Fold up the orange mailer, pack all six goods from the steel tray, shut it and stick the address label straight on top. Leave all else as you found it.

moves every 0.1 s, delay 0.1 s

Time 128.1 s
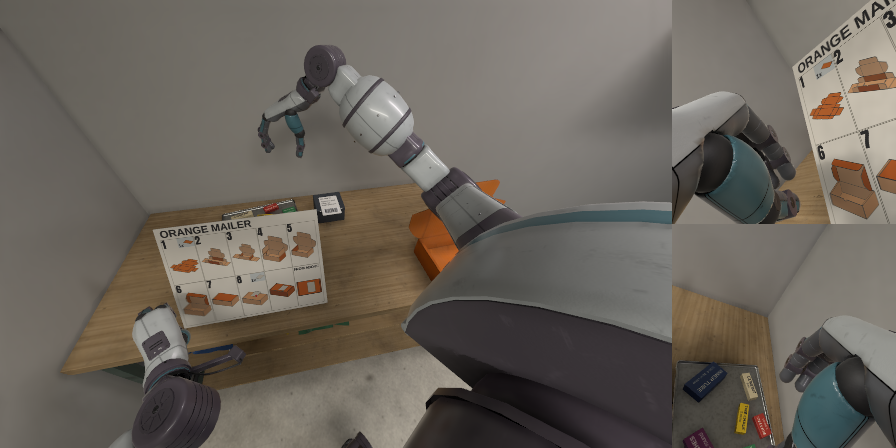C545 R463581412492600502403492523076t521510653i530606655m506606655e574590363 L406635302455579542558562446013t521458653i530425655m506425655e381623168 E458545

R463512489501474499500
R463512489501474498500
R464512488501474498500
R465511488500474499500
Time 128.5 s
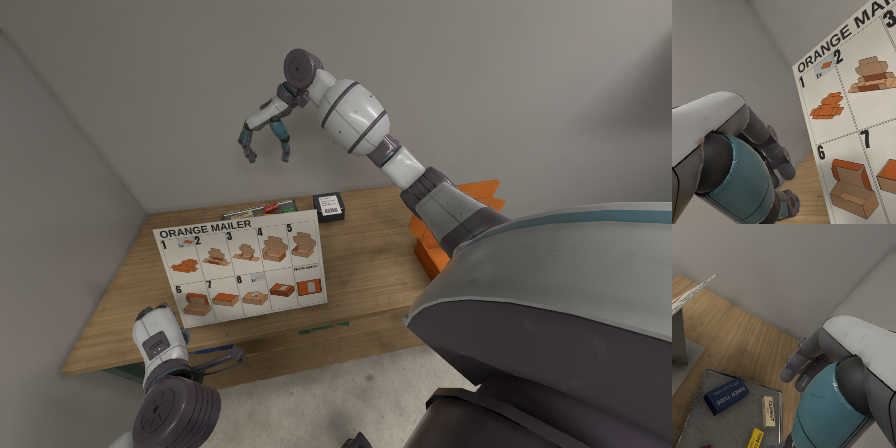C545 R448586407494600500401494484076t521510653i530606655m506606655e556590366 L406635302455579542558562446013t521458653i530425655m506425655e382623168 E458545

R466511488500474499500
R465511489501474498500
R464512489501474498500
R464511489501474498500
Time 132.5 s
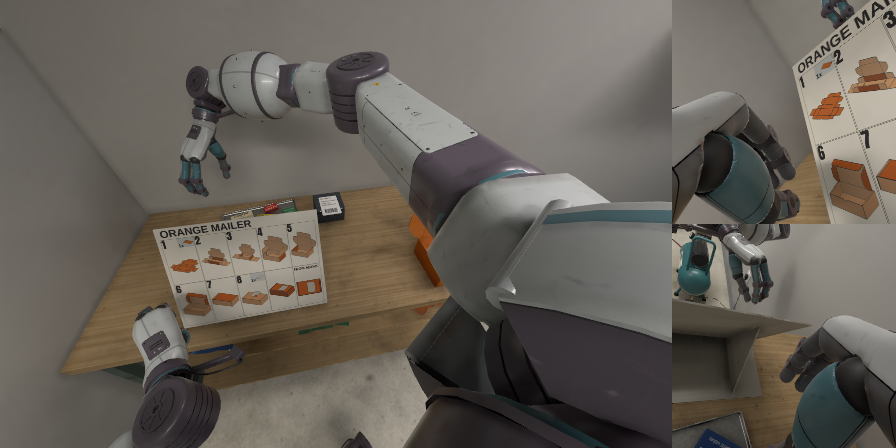C545 R410599395500600500459500409076t521510653i530606655m506606655e513530371 L406635302455579542558562446013t521458653i530425655m506425655e381623168 E458545

hold
hold
hold
R500520500e501517502
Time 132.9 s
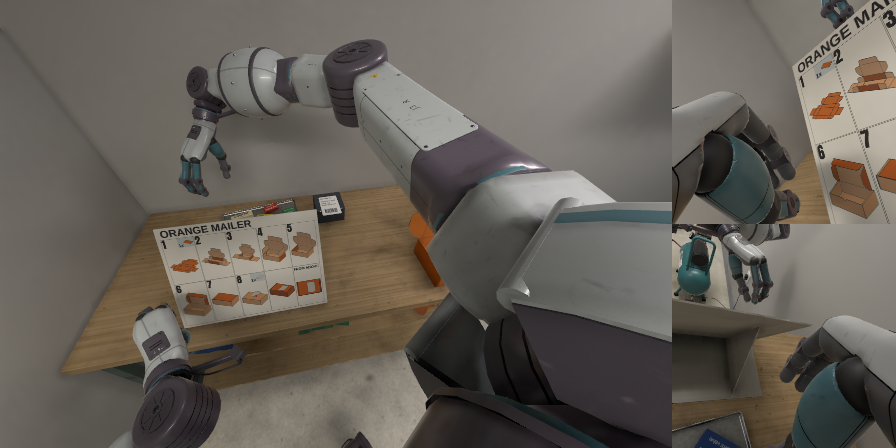C545 R410599395500600500459500409076t521510653i530606655m506606655e513529370 L406635302455579542558561446013t521458653i530425655m506425655e381623168 E458545

R500540500
R500551500
R499545501
R500546500e495522498
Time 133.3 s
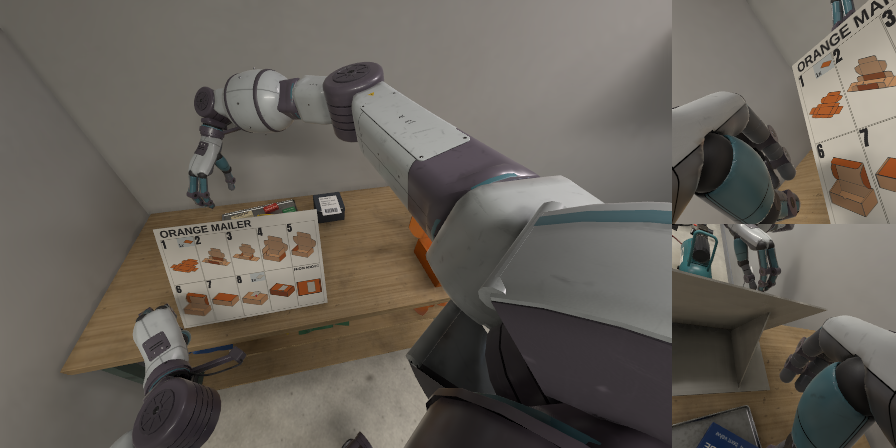C545 R410614395500600500459500409076t521510653i530606655m506606655e512541371 L406635302455579542558562446013t521458653i530425655m506425655e381623168 E458545

R501548499e493522497
R501546499e493524497
R500546500e493526496
R500548500e491527495
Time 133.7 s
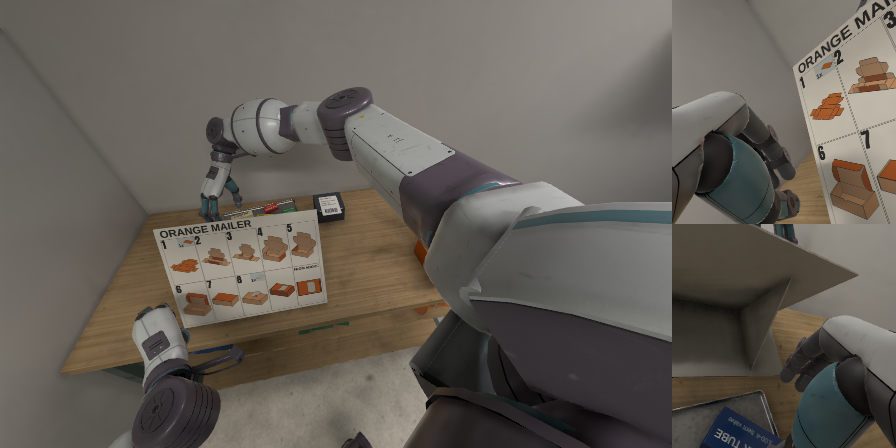C545 R410635395500600500459500409076t521510653i530606655m506606655e509552369 L406635302455579542558562446013t521458653i530425655m506425655e381623168 E458545

R500544500e491524494
R500526500501501500500
hold
R500499499
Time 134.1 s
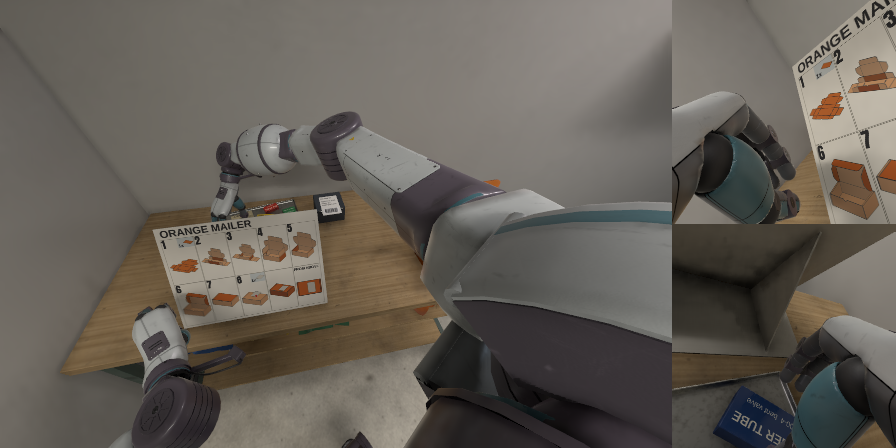C545 R411650395500600500458500409076t521510653i530606655m506606655e506559367 L407635301455579542558561446013t521458653i530425655m506425655e382623168 E458545

hold
hold
R500500501
R501500502
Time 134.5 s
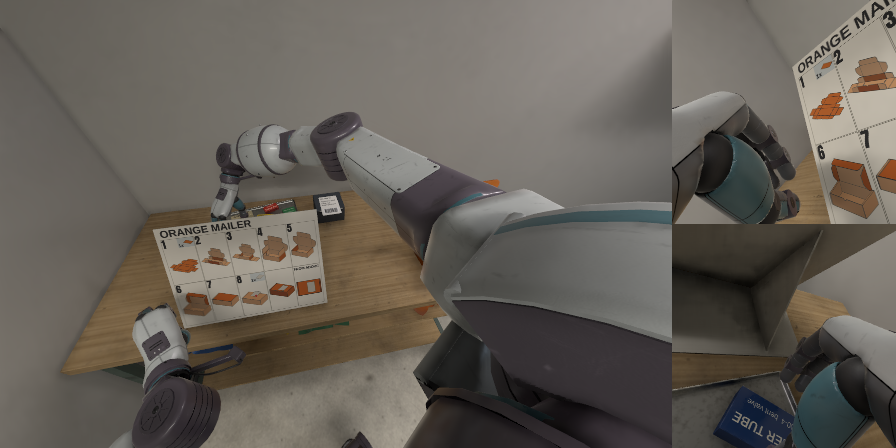C545 R410650395500600500458500409076t521510653i530606655m506606655e506559368 L406635302455579542558561446013t521458653i530425655m506425655e381623168 E458545

hold
hold
hold
R499515504500501500500
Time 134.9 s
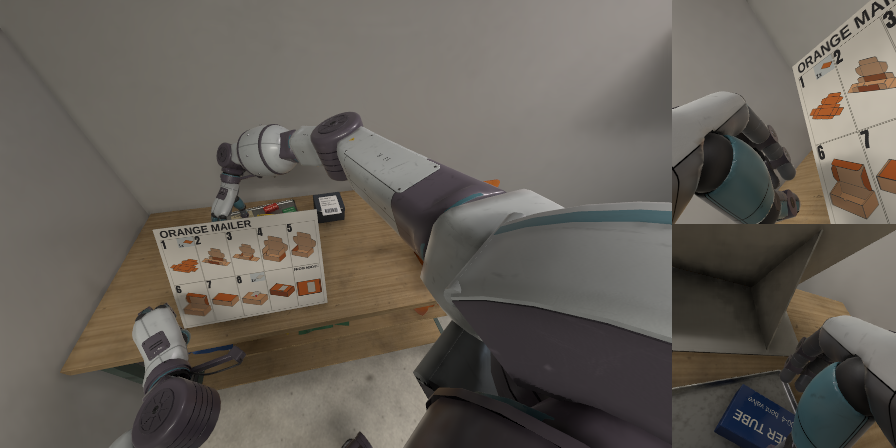C545 R411650395500600500458500409076t521510653i530606655m506606655e506559368 L406635302455579542558562446013t521458653i530425655m506425655e381623168 E458545

R498530507500503500500t500502500i500499500m500498500
R499535504t500505500i500495500m500495500
R499527502t500508500i500492500m500492500
R500515500t500510500i500490500m500490500
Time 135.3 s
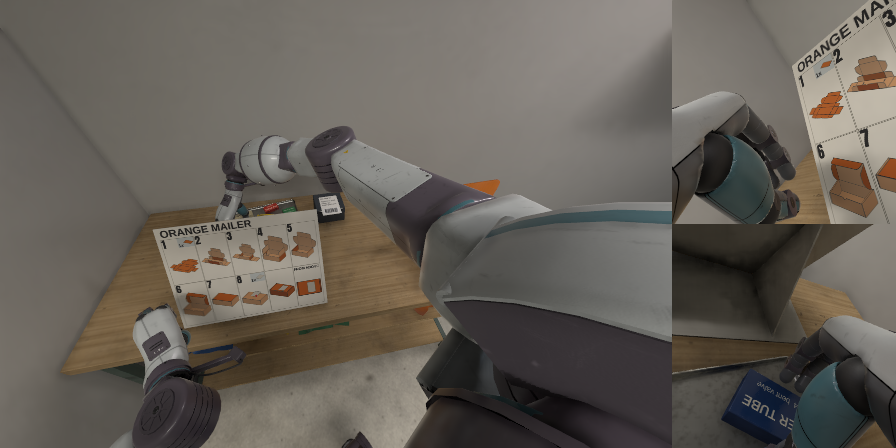C545 R410661397500600500456500410070t522513653i530603655m506603655e502568364 L407635301455579542558561446013t521458653i530425655m506425655e381623168 E458545

Rt500511500i500489500m500501500
Rt500499500i500500499m500501500
R500500500t500501500i500500499m500500499
Rt501507499i500496499m500495499
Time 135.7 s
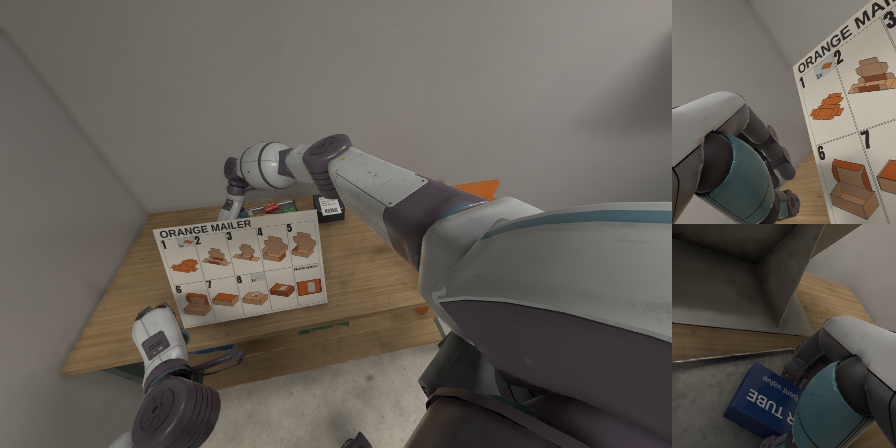C545 R410663397500600500456500410059t521519653i530596654m506600655e501569364 L406635302455579542558562446013t521458653i530425655m506425655e381623168 E458545

Rt501514498i500491499m500493499
hold
Rt500513498i500490499m500494499
hold
hold
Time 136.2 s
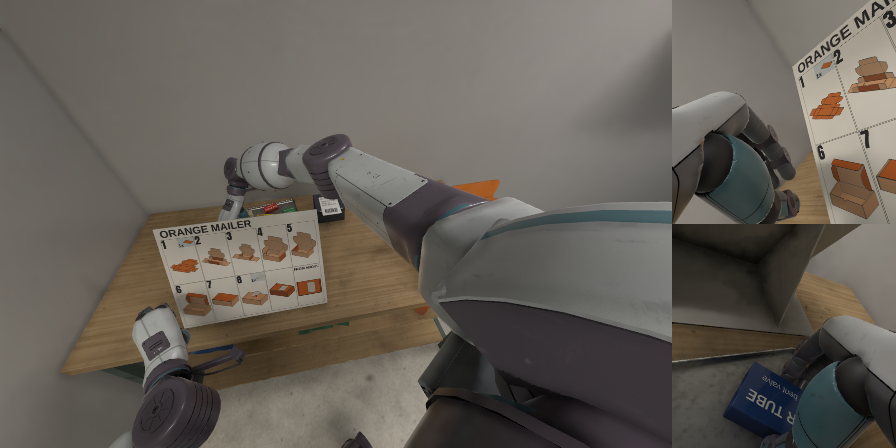C545 R410664397500600500456500410053t521521653i530594654m506595654e501569364 L406635302455579542558561446013t521458653i530425655m506425655e381623168 E458545

Rt501513498
R500500499
hold
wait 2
R500480500e506483506
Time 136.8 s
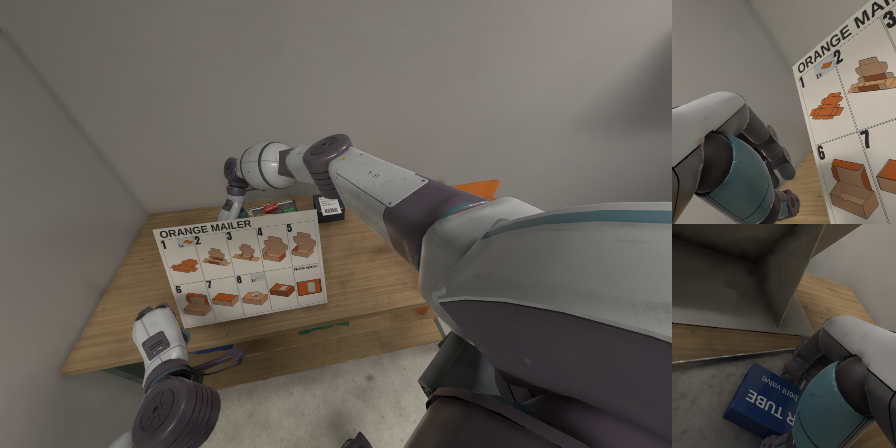C545 R410664397500600500456500410053t521521653i530594654m506595654e502569364 L406635302455579542558561446013t521458653i530425655m506425655e381623168 E458545

R502460500500501500500e515470512
R510453503500502500500e526467515
R523463502499503500500e535475516
R537474505499504500500e549479518
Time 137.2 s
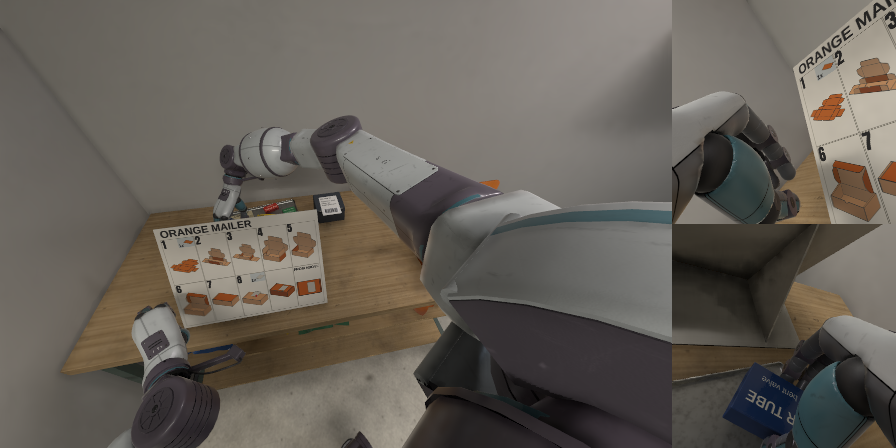C545 R413649397500600501454501411053t521521653i530594654m506595654e512557370 L406635302455579542558561446013t521458653i530425655m506425655e381623168 E458545

R548477509500506500500e560478517
R558486509499507500500e566483514
R562487509499508500500e569485510
R563487509499508500500e568487505
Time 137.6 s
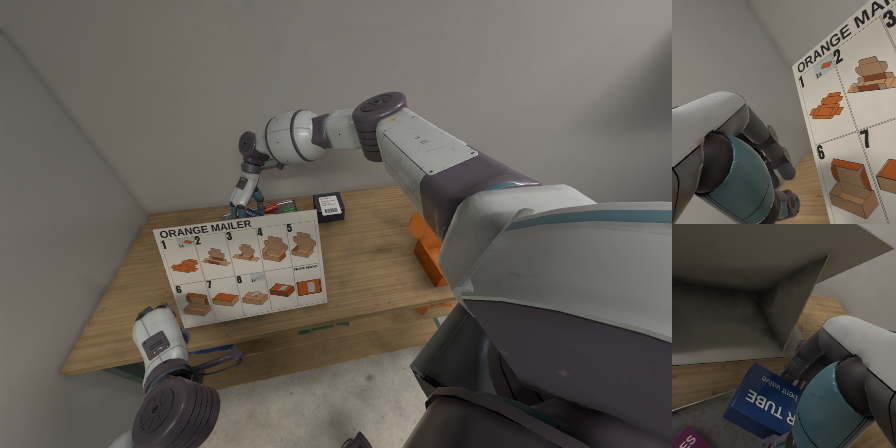C545 R434641400500600501446501416053t521521653i530594654m506595654e540548376 L406635302455579542558561446013t521458653i530425655m506425655e381623168 E458545

R563487509499508500500e566488500
R563488509499508500500e564490496
R563489509499508500500e562492493
R562489507499508500500e561493489
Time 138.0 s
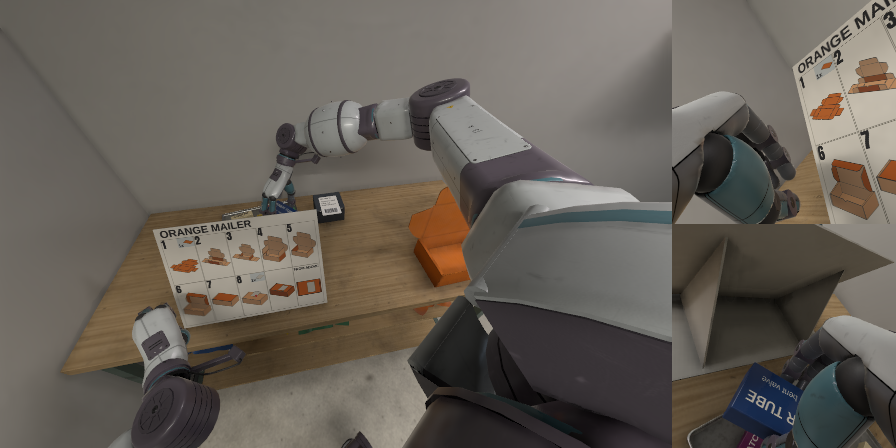C545 R465635404500600501435500424053t521521653i530594654m506595654e569544374 L406635302455579542558561446013t521458653i530425655m506425655e381623168 E458545

R561490503499508500500e560494486
R560492495499508499500e561495481
R560496486499508499500e561498477
R558495480500508500500e563499472
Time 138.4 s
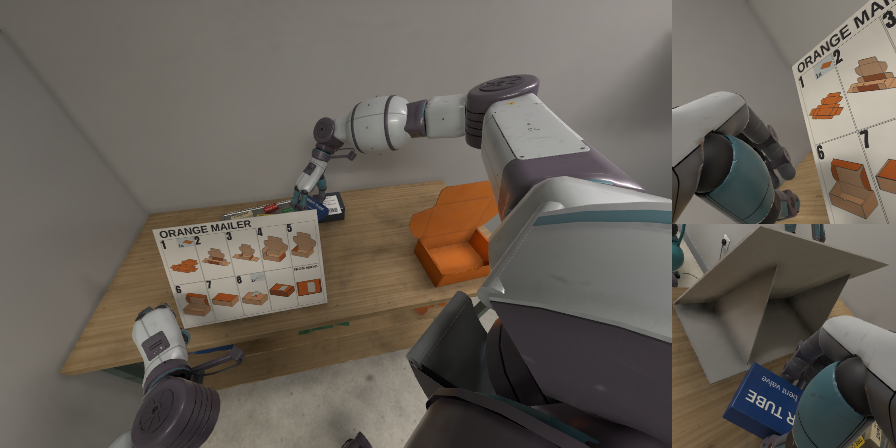C545 R488632403500600500427500432053t521521653i530594654m506595654e596542366 L406635302455579542558561446013t521458653i530425654m506425655e381623168 E458545

R557498474500508500500e563502467
R557501470499508499500
R556497471499508500500
R557501471499508500500
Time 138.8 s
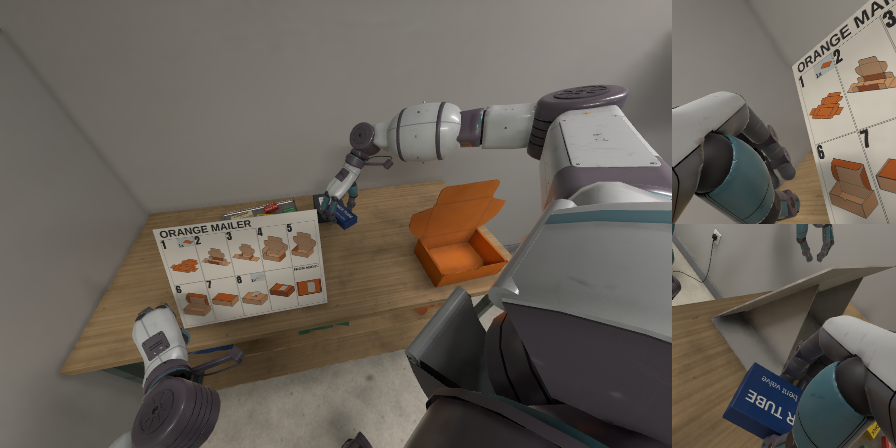C545 R513632391500600501419501441053t521521653i530594654m506595654e623544349 L406635302455579542558562446013t521458653i530425655m506425655e381623168 E458545

R556501471499508500500
R556501470499508500500
R556502470499508499500e546509444
R555503470500508499500e541511441
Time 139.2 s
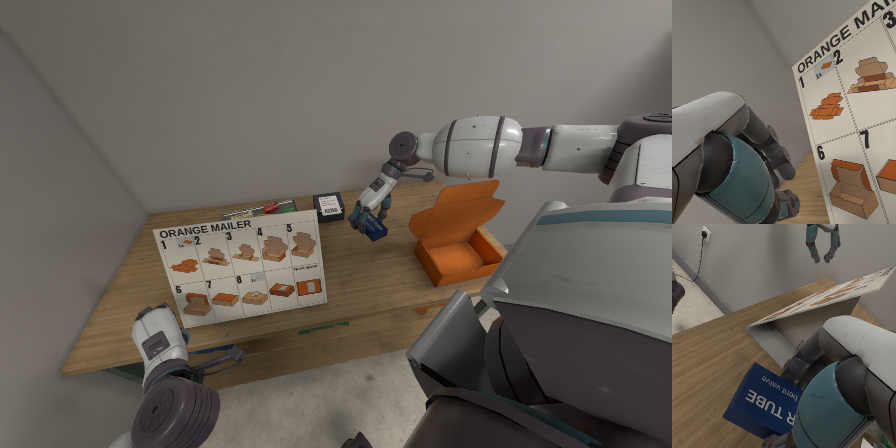C545 R538633378500600501412500452053t521521653i530594654m506595654e645547326 L406635302455579542558561446013t521458653i530425655m506425655e381623168 E458545

R555504470500507500500e537507439
R557506471499507500500e532505438
R555503475499508500500e527504439
R557505483499508499500e521504444
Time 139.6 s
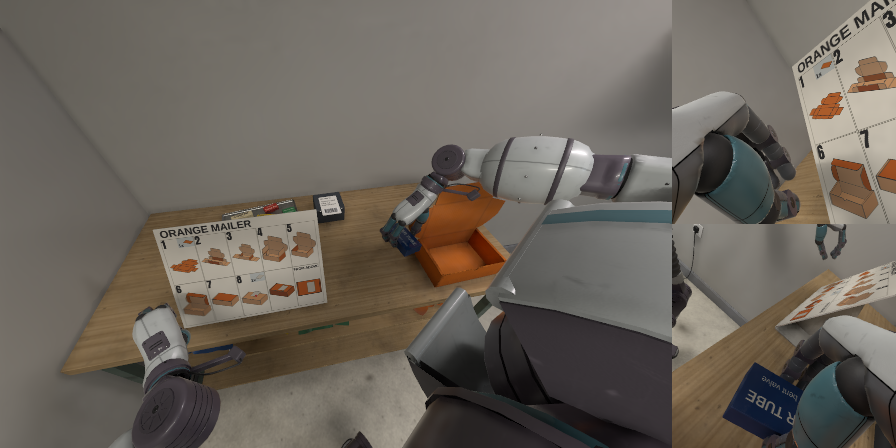C545 R562634365500600501407500462053t521521653i530594654m506595654e659550298 L406635302455579542558561446013t521458653i530425654m506425655e381623168 E458545

R558504493499508500500
R560506504499508500500
R561506512500508499500
R561506516500508499500e504503480
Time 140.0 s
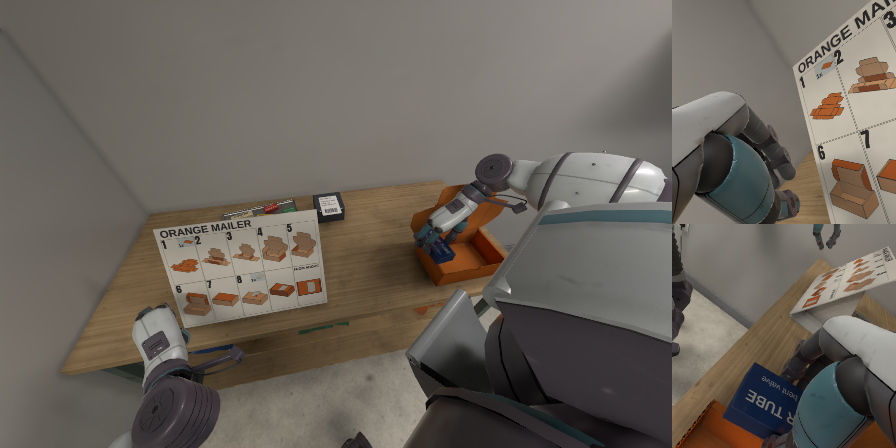C545 R588637363499600500403499474053t521521653i530594654m506595654e665550281 L406635302455579542558561446013t521458653i530425654m506425655e381623168 E458545

R561506517500508499500e502507486
R561506517500508499500
R557505516500508499500
R536503510
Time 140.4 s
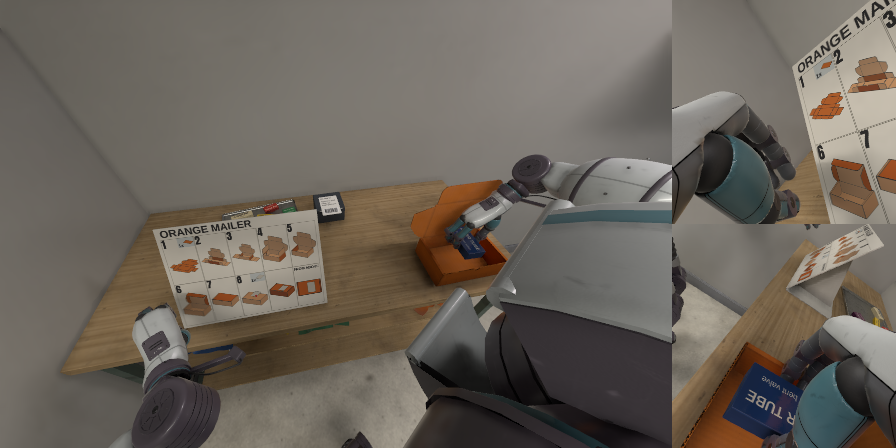C545 R615639369499600500401499486053t521521653i530594654m506595654e665552275 L406635302455579542558561446013t521458653i530425654m506425654e381623168 E458545

R512501504
hold
R498499501
hold
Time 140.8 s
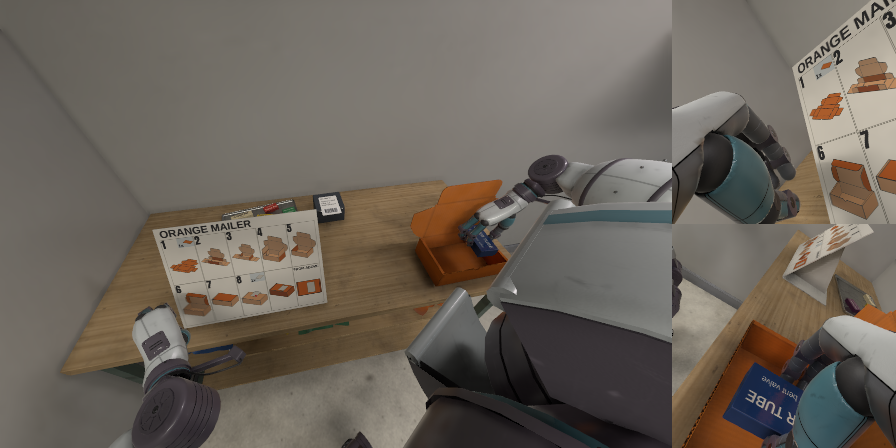C545 R621640371500600500401500488053t521521653i530594654m506595654e666552275 L406635302455579542558561446013t521458653i530425654m506425654e381623168 E458545

hold
R500520502500501500500
R500540503500502500500
R500545504e496516512
